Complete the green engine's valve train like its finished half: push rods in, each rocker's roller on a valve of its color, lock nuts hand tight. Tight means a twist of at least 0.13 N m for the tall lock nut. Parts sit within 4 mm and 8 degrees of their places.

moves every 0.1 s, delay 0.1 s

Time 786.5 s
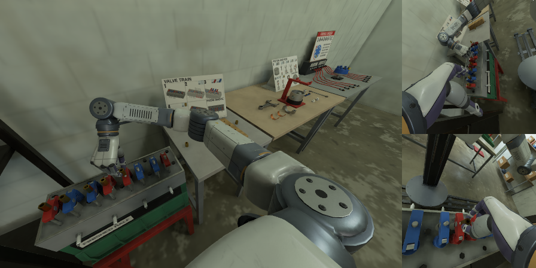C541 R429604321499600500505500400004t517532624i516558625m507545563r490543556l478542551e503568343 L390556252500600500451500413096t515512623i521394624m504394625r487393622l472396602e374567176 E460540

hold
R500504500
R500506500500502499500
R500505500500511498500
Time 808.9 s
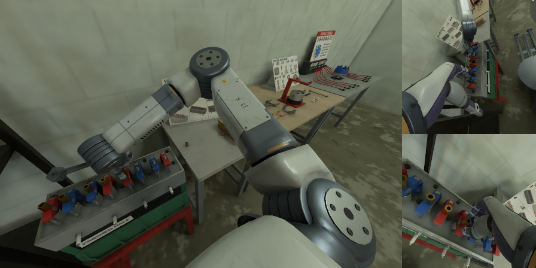C541 R430606321501600500431500573012t515527625i515566626m506544572r490540563l478540558e515527345 L390556252500600500451500413096t515512623i521394624m504394625r487393622l472396602e374567177 E460540

R500500501499455501500m500500502r500500502l501500501e533504511
R500501501499459501500r500500502e523497505
R500500501499462501500
R499499501499467501500
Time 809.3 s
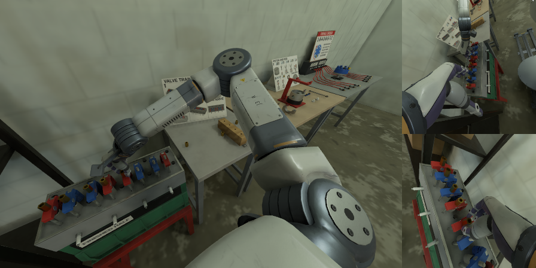C541 R430606321501600501400501509012t515527625i515566625m506543574r490540566l479540559e525527347 L390556252500600500451500413096t515512623i521394624m504394625r487393622l472396602e374567177 E460540

R499500501499470501500e509518507
R498500501500469501500e509538512
R499500501500466500500e505555513
R500500501500464500500e499558509
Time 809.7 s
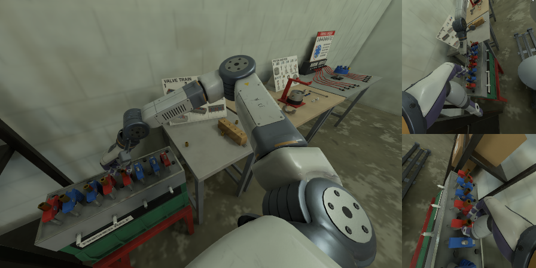C541 R429606321500600500405500469012t515527625i515566625m506543574r490540566l479540559e529540352 L390556252500600500451500413096t515512623i521394624m504394625r487393622l472396602e374567177 E460540

R501501501500460500500e488554503
R500501500500454500500
R500501500500450500500
R499500499500448500500
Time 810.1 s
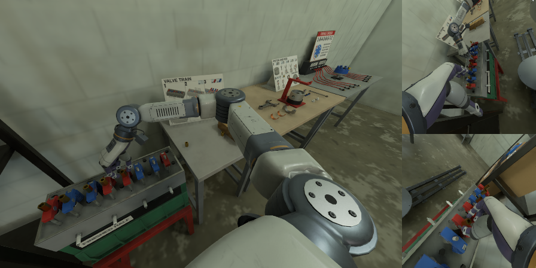C541 R430606321500600500440500420012t515527625i515566625m506543574r490540566l479540559e520558351 L390556252500600500451500413096t515512623i521394624m504394625r487393622l472396602e374567177 E460540

R499500499500447500500
R499501499501447500500e451495480
R499500500501452499500t500506500i500495500
R499499500501462499500e465489481
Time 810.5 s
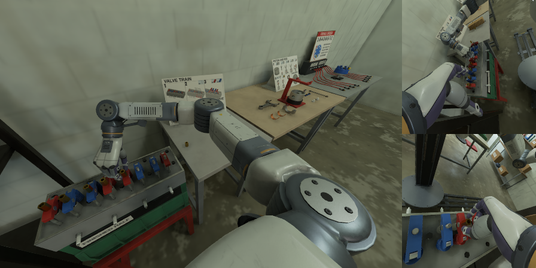C541 R430605321500600499520499402010t515529625i515565626m506543574r490540566l479540559e501558343 L390556252500600500451500413096t515512623i521394624m504394625r487393622l472396602e374567177 E460540

R499499500501474499500t500505500i501494500
R500500501502485500500t500500499i501494500
R500500500502493500500i501494500
Rt500505499i500497499
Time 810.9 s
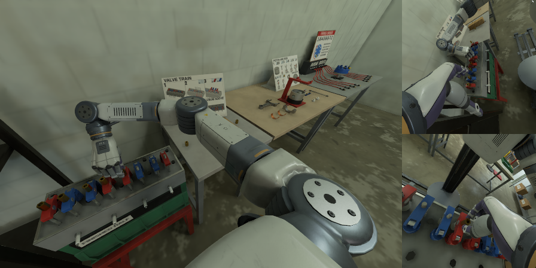C541 R430605321500600499545499411006t515530625i516560626m506543574r490540566l479540559e495555339 L390555252500600500451500413096t515512623i521394624m504394625r487393622l472396602e374567178 E460540

Rt501512497i501492496m500500498r500500498l500500499
Rt501519495i502486494m500500497r500500497l500500497
Rt502520494i503483494m500500497
R500500500500504500500t502525491i504477490m500500497r500500497l501500497
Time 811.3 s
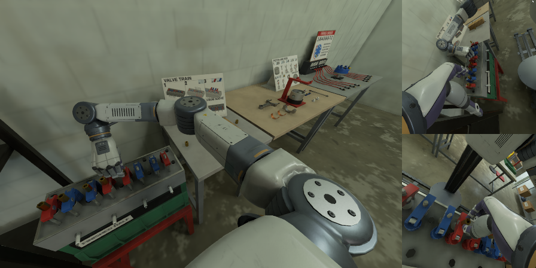C541 R429605321500600500546500411004t515532624i516559625m506544572r490540564l479540557e494555339 L390555252500600500451500413096t515512623i521394624m504394625r487393622l472396602e374567178 E460540

R500500500500515500500t503528489i505473488m500500497r500500497
R500500501500529500500i504472487m500500497l501501498
R501500501500542500500t505528488m500500497r500500497l500501498e537500521
R500500501500551500500m500500497l500500498
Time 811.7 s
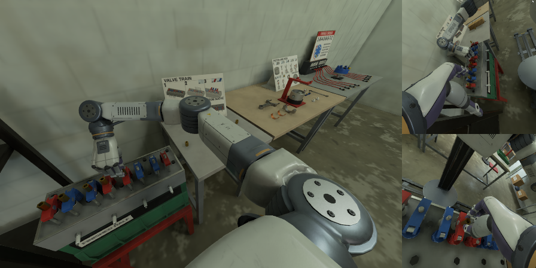C541 R429605321500600500518500402003t513533624i517558625m506544568r490540561l479540555e503556345 L390555252500600500451500413096t515512623i521394624m504394625r487393622l472396602e374567178 E460540

R499500501500554500500m500500497r500501497l500500498
R499500501500554501500e548493517
R500500501500553501500t507528489i505473487m500500497l500501498
R500500501500549501500e534474507
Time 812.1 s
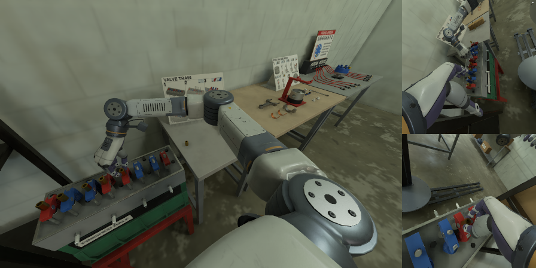C541 R429605322501600500443501418003t514533624i516559626m506544565r490541558l479540552e522553352 L390555252500600500451500413096t515512623i521394624m504394625r487393622l472396602e374566177 E460540

R500500501500543501500t506528488m500501498r500501499l500501499
R500500501500538500500e514467499
R500500501500536500500
R500500500500534500500r500501499e501466494
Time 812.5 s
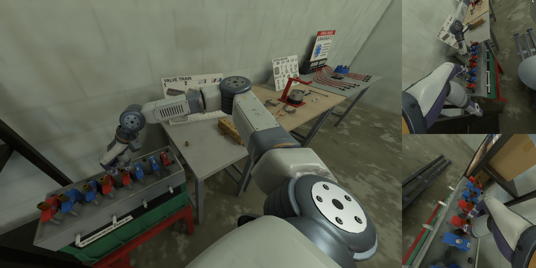C541 R429605322500600500406500466003t515533624i516559625m506545563r490541557l478542551e529540352 L390555252500600500451500413096t515512623i521394624m504394625r487393622l472396602e374567178 E460540

R500500500500534500500
R501500500500534500500e492478493
R501500500500537500500
R500500500500541500500
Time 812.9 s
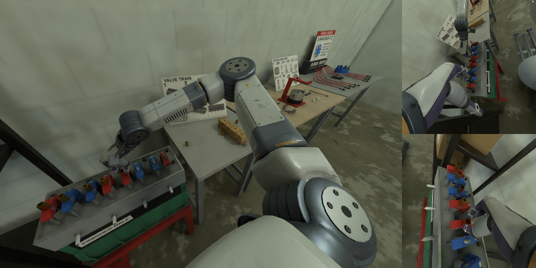C541 R430605322500600500401500515003t514533624i516559626m506545563r490542556l478542551e526530349 L390555252500600500451500413096t515512623i521394624m504394625r487393622l472396602e374567178 E460540

R500500500500546500500e471494491
R500500500500551500500
R500500500500551499500e457494483
R500500500500547499500
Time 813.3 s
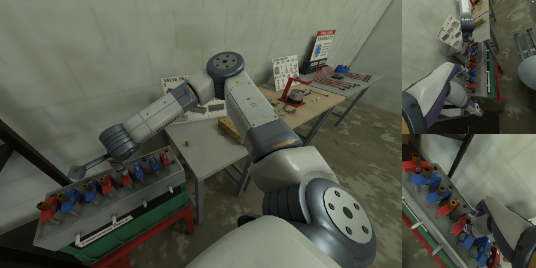C541 R430605322499600499439500580003t514533624i516559625m506545563r490542556l478542551e512528344 L390555252500600500451500413096t515512623i521394624m504394625r487393622l472396602e374567178 E460540

R500500500501542499500
R501500500500538499500t508528488r499501500e468502484
R501500500500534499500
R501500500500529499500
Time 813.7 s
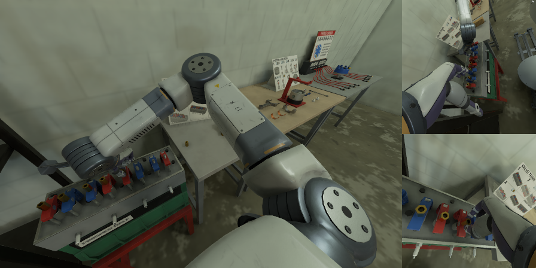C541 R430605322499600500490500600003t510533624i516558625m506545563r490543556l478542551e499529338 L390555252500600500451500413096t515512623i521394624m504394625r487393622l472396602e374567178 E460540

R502500500500523499500t512529488
R502500500500516499500
R502500499500511499500
Rt516529488
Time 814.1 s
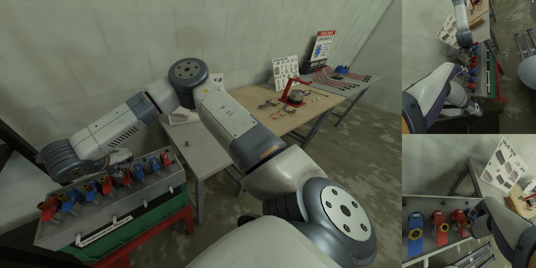C541 R430605322500600500514500599003t508533624i516558625m506545563r490543556l478542551e495531335 L390555252500600500451500413096t515512623i521394624m504394625r487393622l472396602e374567178 E460540

hold
hold
Rt509515496i502487495
Rt499500500i500499500
Rt500498500i500502500
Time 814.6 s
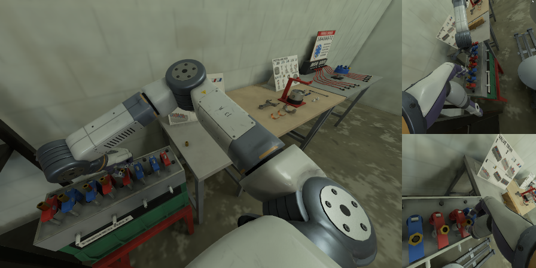C541 R430605322500600500517500598005t507532624i517559626m506545563r489543556l478542551e494531335 L390555252500600500451500413096t515512623i521394624m504394625r487393622l472396602e374567177 E460540

R502498499t500496500i499504500
R501490499t503494500i499507500m500500502r500499502l500499501
R500481500t504499500i499502499r500500503l500500503e504487498
R502471502500498500500t504496500i499505500m500499507r500500504l500499503e509482499
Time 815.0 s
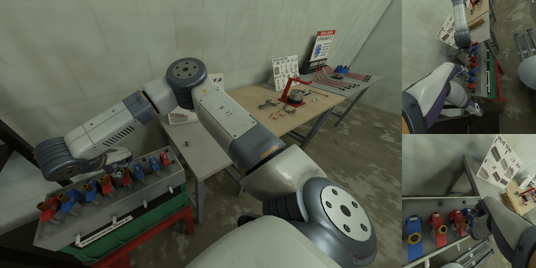C541 R430600322500600500517500599011t511528624i515564625m507545565r490542558l478541553e495529335 L390555252500600500451500413096t515512623i521394624m504394625r487393622l472396602e374567178 E460540

R505467505500495500500t504498500m500499504r500499503e516480502
R509475511500489500500m500497505r500499503l501498504
R513489517499484500500t502499500i500501500m500499504
R515497520499481500500r500500502l501499503
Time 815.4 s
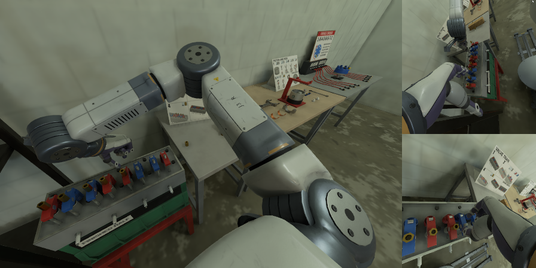C541 R434591328500600500499500600014t514525624i515568625m507542571r490542562l478539557e504522338 L390555252500600500451500413096t515512623i521394624m504394625r487393622l472396602e374567178 E460540

R516500519500481500500r500500502
R516500518500481500500m500501502r500500502l500500502
R516500518500481500500r500500502
R515500519500481500500e539502512
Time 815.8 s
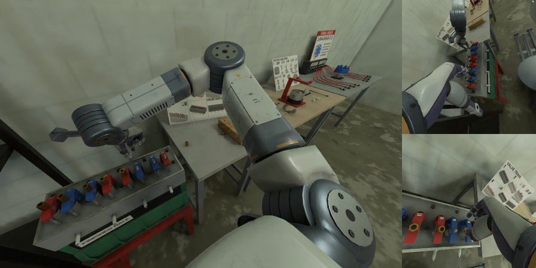C541 R440591334500600500475500597015t514525624i515568625m507543573r490541564l478539559e520524345 L390555252500600500451500413096t515512623i521394624m504394625r487393622l472396602e374567178 E460540

R515500520500481500500m500501501r500499501e539503510
R515500519500481500500e540506509
R516500518500481500500r500499501l501500500e540508507
R516500519500481501500
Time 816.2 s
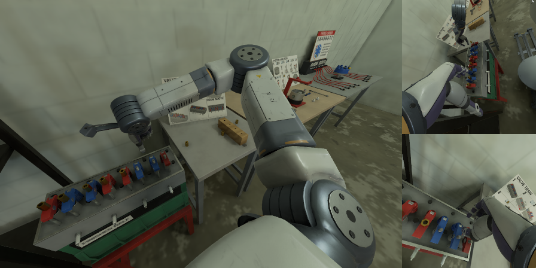C541 R447591343501600500449500586016t514525624i515568625m507544574r490541566l478539559e537526349 L390555252500600500451500413096t515512623i521394624m504394625r487393622l472396602e374567177 E460540

R516500519500481501500
R516500519500482500500
R515500519500481500500
R515500519500481500500
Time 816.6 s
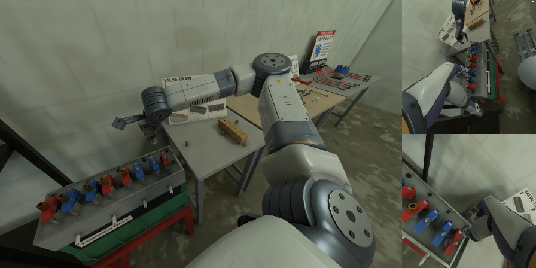C541 R453591351500600500427500568016t514525624i515568625m507544574r490540566l479539559e553531350 L390555252500600500451500413096t515512623i521394624m504394625r487393622l472396602e374567178 E460540

R515500519500481500500
R515500519500481500500
R516500520500481500500e525508496
R516500519500481501500e521506495
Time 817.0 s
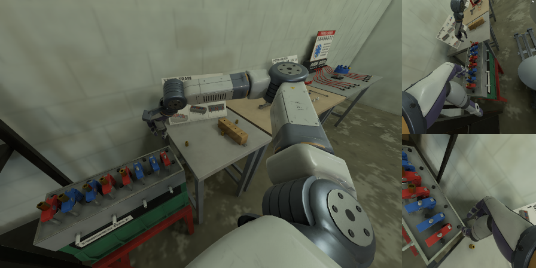C541 R460591359501600500411501545016t514525624i515568625m507544574r490540566l479539559e564536349 L390555252500600500451500413096t515512623i521394624m504394625r487393622l472396602e374567177 E460540

R515500519500481501500e518508496
R516500519500481500500e513512498
R516500519500481500500
R516500519500481500500
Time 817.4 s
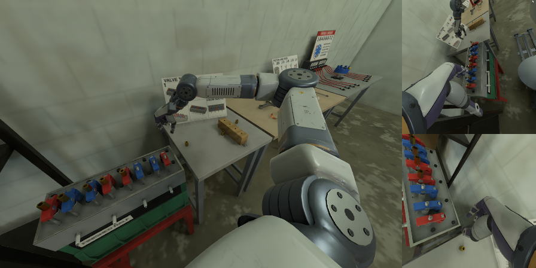C541 R466591367500600500402500519016t514525624i515568625m507544574r490540566l479539559e571540348 L390555252500600500451500413096t515512623i521394624m504394625r487393622l472396602e374567178 E460540

R515500519500480500500
R515500519500480500500
R515501519501481500500
R515501519501481500500
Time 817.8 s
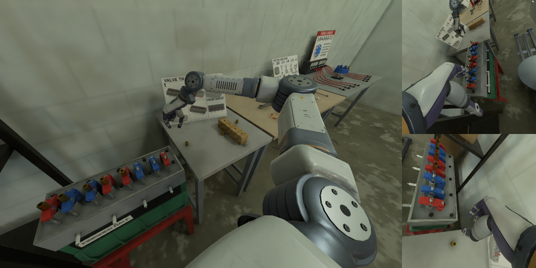C541 R474591376500600500401500487016t514525624i515568625m507544574r490540566l479539559e572544348 L390555252500600500451500413096t515512623i521394624m504394625r487393622l472396602e374567178 E460540

R515502518500481499500
R515507518500481499500
R515516518500481500500e489505504
R512529515500485500500
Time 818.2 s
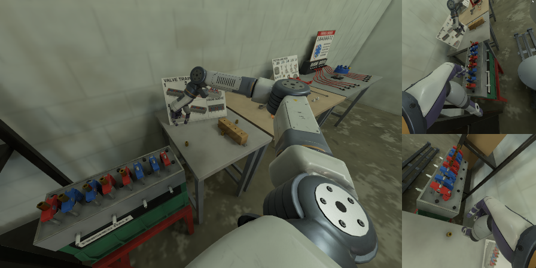C541 R479594383500600500407500463016t514525624i515568625m507544574r490540566l479539559e568546350 L390555252500600500451500413096t515512623i521394624m504394625r487393622l472396602e374567178 E460540

R507539510500490500500
R504545505
R501544502
R500540500e497512502
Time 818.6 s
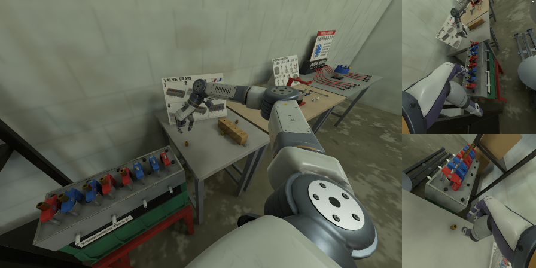C541 R481614385500600499411500455016t514525624i515568625m507544574r490540566l479539559e565553351 L390555252500600500451500413096t515512623i521394624m504394625r487393622l472396602e374567178 E460540

R500533499
R500519500501500500500
R500508500
R500501500
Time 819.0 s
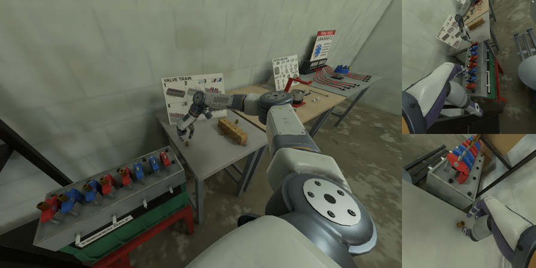C541 R481621385500600500411500455016t514525624i515568625m507544574r490540566l479539559e564556351 L390555252500600500451500413096t515512623i521394624m504394625r487393622l472396602e374567178 E460540

hold
hold
R500501500
hold
hold
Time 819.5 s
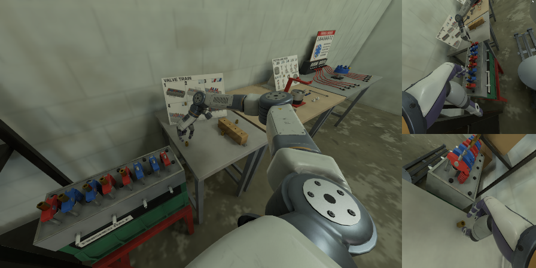C541 R481622385500600500411500455016t514525624i515568625m507544574r490540566l479539559e564556351 L390555252500600500451500413096t515512623i521394624m504394625r487393622l472396602e374567178 E460540

hold
R500508500e497499500 Le501496498
R500517501
R500520500
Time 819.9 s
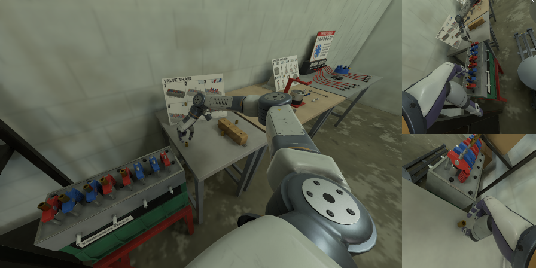C541 R481628386500600500411500455016t514525624i515568625m507544574r490540566l479539559e563558351 L390557252500600500451500413096t515512623i521394624m504394625r487393622l472396602e374567177 E460540

R500517500
R499509501
R500503500
hold
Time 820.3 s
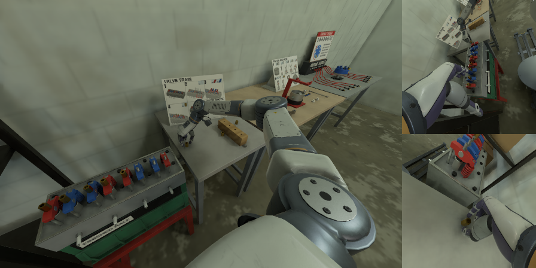C541 R481631386500600500411500455016t514525624i515568625m507544574r490540566l479539559e562560351 L390557252500600500451500413096t515512623i521394624m504394625r487393622l472396602e374567177 E460540

Rt501504501i500495500
hold
Rt500504500i500495500
Rt500505500i500495500
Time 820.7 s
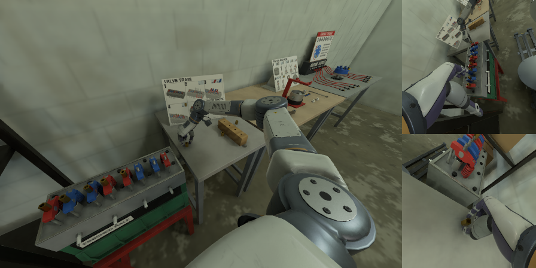C541 R481631386500600500411500455009t515529625i515563626m507544574r490540566l479539559e562560351 L390557252500600500451500413096t515512623i521394624m504394625r487393622l472396602e374567177 E460540

Rt500505500i500495500
Rt500505500i501494500
Rt501503499i501496499
Rt501509497i502490497m500500498r500500498l500500499
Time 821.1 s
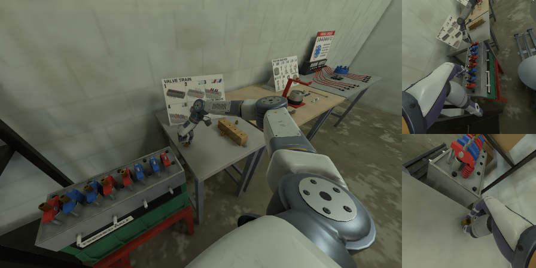C541 R481631386500600500411500455005t515532625i516560626m507544574r490540566l479539559e562560351 L390557252500600500451500413096t515512623i521394624m504394625r487393622l472396602e374568177 E460540

Rt502516495i503484494m500500497r500500497l500500497
Rt502518494i503484493m500500497l501500497
Rt501518494i502482493m500500497r500500497
Rt502518494m500500497r500500497l501501497
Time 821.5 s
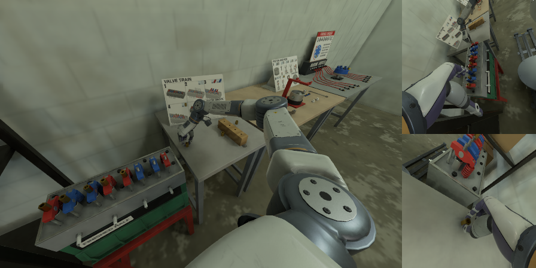C541 R481631386500600500411500455004t515533624i516559625m507544570r490540563l479539557e562560351 L390557252500600500451500413096t515512623i521394624m504394625r487393622l472396602e374568177 E460540

Rm500500497
Rm500500497r500500497l500500498
Rm500500497r500501497l500500498
R500498500
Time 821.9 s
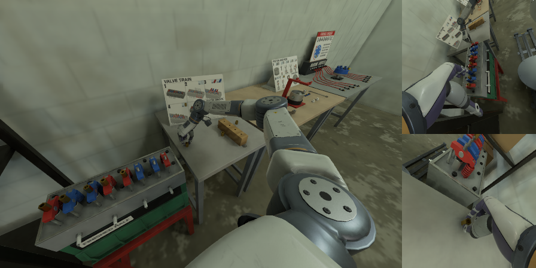C541 R481631386500600500411500455004t515533624i516559625m507544567r490540559l479540553e562560351 L390557252500600500451500413096t515512623i521394624m504394625r487393622l472396602e374568177 E460540

R500490500m500500497r500501498l500501498
R500478500
R500463500
R499450500i503483494m500501498r500501499l500501499e505479499 Le500499500
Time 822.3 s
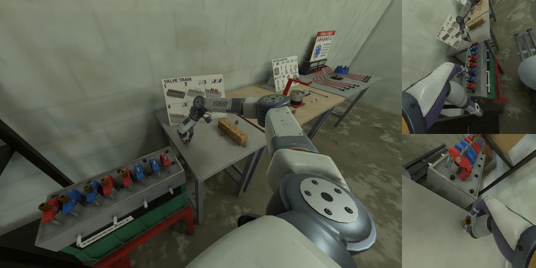C541 R481622386500600500411500455004t515533624i516559625m507544564r490541557l478541552e564557351 L390557252500600500451500413096t515512623i521394624m504394625r487393622l472396602e374567177 E460540

R499444499500499500500e504478499
R497443497500498500500e501478499
R492448489499493499500r499501499
R486455482499487499500
